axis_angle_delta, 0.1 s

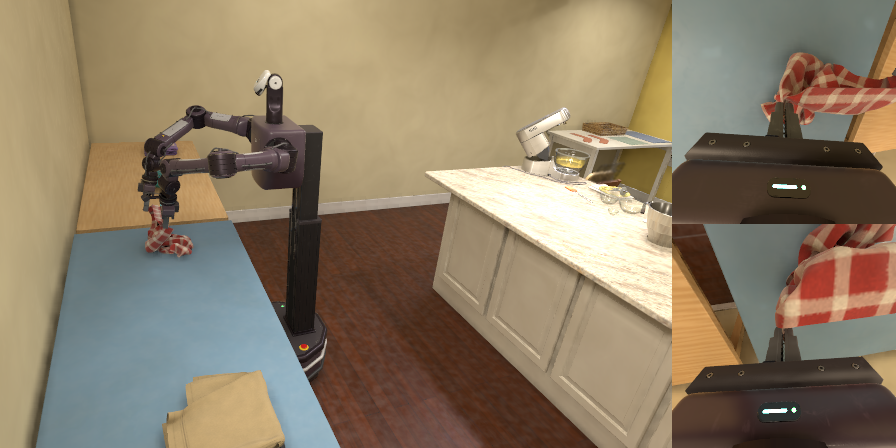R 600 -170 940, 21 13 -97, 0 99 13, 2. L 532 61 959, 11 -25 -96, 0 -97 26, 2. Base. Camera 615 1943 1846, -38 -82 -42, -92 38 8

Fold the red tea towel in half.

right position: -0.8 -0.4 2.8; rotation: 0.56 -0.76 -0.32 1.6; gripper: 0.0
left position: 0.1 0.9 2.5; rotation: 0.36 -0.88 0.30 1.9; gripper: 0.1
base: 0.0 0.0 0.0
